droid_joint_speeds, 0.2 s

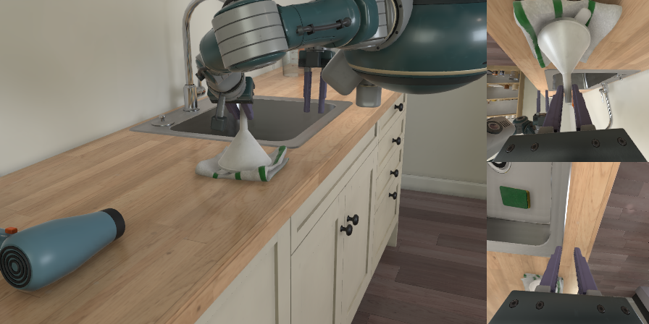R joints 65 36 -62 113 -98 101 143, 299 -97 993, -5 16 -99, -95 -31 0, 24. L joints 81 94 -100 133 113 -28 -44, 299 161 1030, 40 -70 -59, 87 50 0, 17. Torso joints 609. Camera -398 922 1280, 64 -69 -33, -74 -67 -3

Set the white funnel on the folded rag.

[0.00, 0.00, 0.00, 0.00, 0.00, 0.00, 0.00, 0.70, 0.00, -0.01, 0.00, -0.02, 0.02, 0.00, -0.03, 0.38, 0.000]
